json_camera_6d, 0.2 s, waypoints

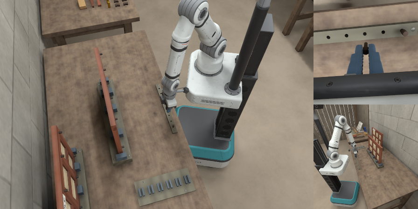R 63 25 1505, -2 59 80, 27 78 -57, 9. Base. Camera 1334, 0 -57 -82
{"arm": {"position": [0.063, 0.025, 1.505], "rotation": [0.962, -0.208, 0.174, 0.271, 0.777, -0.569], "gripper": 0.009}, "base": [0.000, 0.000, 0.000]}

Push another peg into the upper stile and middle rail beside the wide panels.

{"arm": {"position": [0.039, 0.019, 1.484], "rotation": [0.956, -0.107, 0.273, 0.260, 0.737, -0.624], "gripper": 0.000}, "base": [0.000, 0.000, 0.000]}
